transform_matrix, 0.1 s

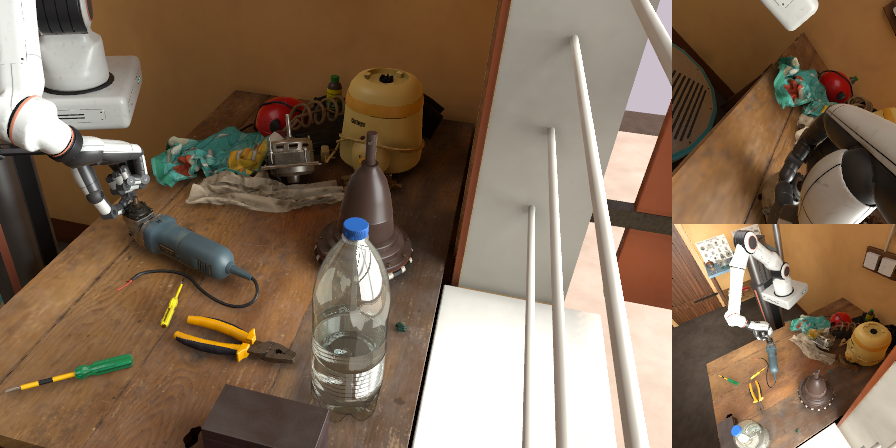R 202 -403 825, 26 -11 -96, 41 91 1, 0, tips 24 56 155, 26 78 157, 9 62 92, -14 58 82, -30 58 74. Base. Camera 442 -1478 1511, 14 81 -56, 99 -15 3
matrix: -0.874 0.410 0.262 0.202 0.396 0.912 -0.106 -0.403 -0.282 0.011 -0.959 0.825; gripper: 0.000; thumb: 0.024 0.056 0.155; index: 0.026 0.078 0.157; middle: 0.009 0.062 0.092; ring: -0.014 0.058 0.082; little: -0.030 0.058 0.074
base: 0.000 0.000 0.000

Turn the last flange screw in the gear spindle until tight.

matrix: -0.908 0.320 0.271 0.202 0.309 0.947 -0.084 -0.402 -0.284 0.008 -0.959 0.825; thumb: 0.024 0.054 0.155; middle: 0.009 0.062 0.094; ring: -0.014 0.057 0.084; little: -0.030 0.058 0.076
